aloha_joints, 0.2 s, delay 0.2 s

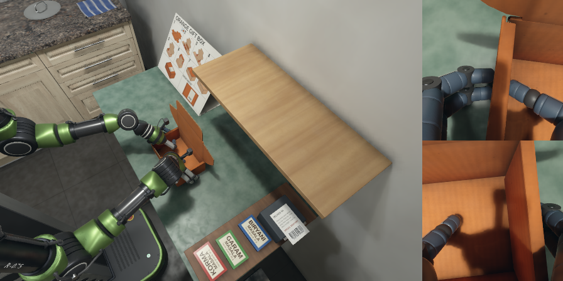R joints -15 -5 96 34 -62 86, 514 -75 23, 44 -5 -90, 0 -100 6, 79, tips 0 -49 146, 12 48 147, -12 48 146. L joints -12 -8 93 37 -48 76, 535 104 13, 59 9 -80, 8 -100 -5, 12, tips 0 23 129, 12 -6 131, -12 -6 132. Torso joints 788. Base. Camera 349 -474 925, 30 44 -85, 83 -55 1
[-0.209, -0.141, 1.625, 0.653, -0.844, 1.322, 0.09, 0.000, 0.023, 0.129, 0.012, -0.006, 0.131, -0.012, -0.006, 0.132, -0.253, -0.093, 1.671, 0.600, -1.079, 1.498, 0.63, 0.000, -0.049, 0.146, 0.012, 0.048, 0.147, -0.012, 0.048, 0.146, 0.788, 0.000, 0.000, 0.000]

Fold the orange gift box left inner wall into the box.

[-0.216, -0.156, 1.619, 0.698, -0.785, 1.242, 0.07, 0.000, 0.022, 0.129, 0.012, -0.003, 0.130, -0.012, -0.002, 0.130, -0.270, -0.082, 1.643, 0.562, -1.073, 1.517, 0.64, 0.000, -0.051, 0.145, 0.012, 0.047, 0.146, -0.012, 0.048, 0.147, 0.788, 0.000, 0.000, 0.000]
